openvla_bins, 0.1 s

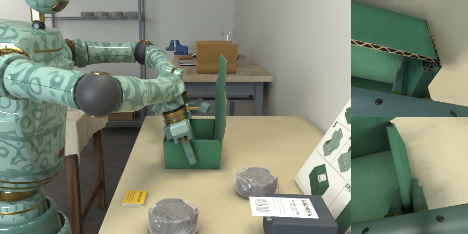R 47 116 1104, 34 91 24, -2 26 -96, 11. L 55 66 1344, 31 92 23, 2 -25 97, 9. Base. Camera 418, 0 -97 -25

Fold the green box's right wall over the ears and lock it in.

128 131 129 128 128 128 21 128 128 128 128 128 128 17 128 128 128
